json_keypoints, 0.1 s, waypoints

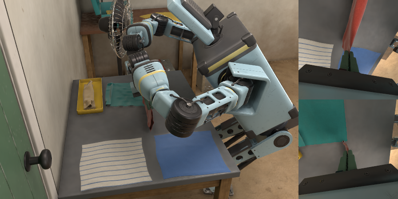R 474 25 899, -19 -4 -98, -96 -21 19, 2. L 432 230 899, -18 -3 -98, -96 -21 18, 2. Base. Camera 382 1228 1554, 4 -85 -53, -100 -4 -2
{"right": {"points": [497.0, 30.6, 1016.4, 485.2, 27.7, 896.5, 463.7, 23.1, 900.8]}, "left": {"points": [453.4, 234.2, 1017.4, 421.6, 228.1, 901.3, 443.0, 232.7, 897.4]}, "base": [0.0, 0.0, 0.000]}

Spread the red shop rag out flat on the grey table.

{"right": {"points": [470.2, 22.8, 1021.4, 454.3, 19.2, 901.9, 432.8, 14.5, 907.1]}, "left": {"points": [426.3, 226.8, 1022.2, 389.7, 220.1, 907.6, 412.1, 224.9, 902.5]}, "base": [-0.1, 0.0, 0.000]}
